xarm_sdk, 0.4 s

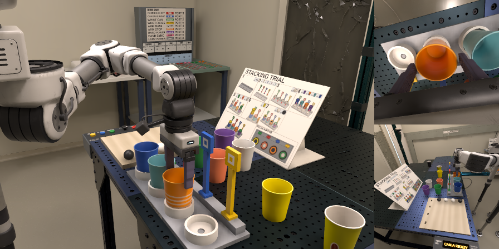R 526 -90 117, 0 0 -100, 0 100 0, 85. Base. Camera 214 -676 492, 47 81 -35, 87 -49 1
arm.set_servo_cartesian([526.2, -90.3, 117.3, -180.0, 0.1, -179.9])
arm.set_gripper_position(660)
base.move(0.0, 0.0, 0.0)

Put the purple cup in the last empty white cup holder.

arm.set_servo_cartesian([526.5, -89.8, 126.3, -179.9, 0.2, -179.9])
arm.set_gripper_position(701)
base.move(-0.1, 0.2, 0.0)
